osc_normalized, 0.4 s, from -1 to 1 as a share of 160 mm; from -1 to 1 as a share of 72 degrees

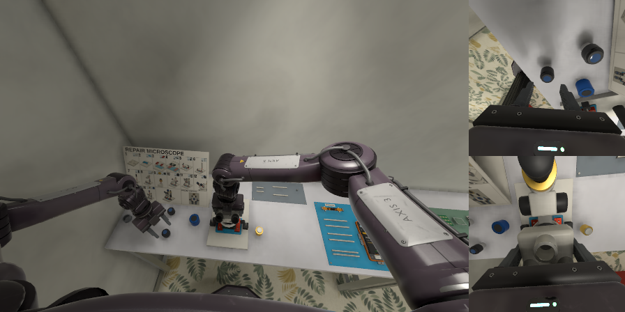R 429 59 166, 2 0 -100, 1 -100 0, 90. L 365 340 87, -17 -30 -94, 87 -50 0, 54. Base. Head 5 48. Camera 137 11 837, 67 6 -74, 9 -100 0

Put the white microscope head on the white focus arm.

[-0.010, 0.000, -0.022, 0.000, 0.000, 0.000, -0.45, -0.002, 0.000, 0.001, 0.000, 0.000, 0.000, 0.02, 0.000, 0.000, 0.000, 0.000, 0.000]
